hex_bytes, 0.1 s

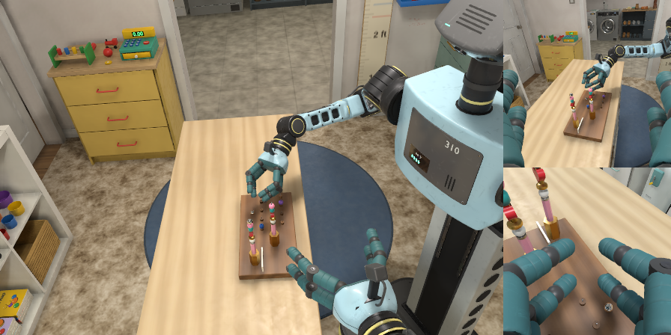R -53 812 820, -48 45 -75, -85 -3 53, 19, tips 19 -18 131, 19 18 131, -19 18 131, -19 -18 131. L 81 535 397, -28 10 96, 96 8 27, 112, tips 19 66 131, 19 -66 131, -19 -66 131, -19 66 131. Base. Camera 943, -6 66 75, 100 9 0

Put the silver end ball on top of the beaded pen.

772857806754837862D45800800800800800800800800800800800800800800800800800800000800800800800800800800800800800800800800800800
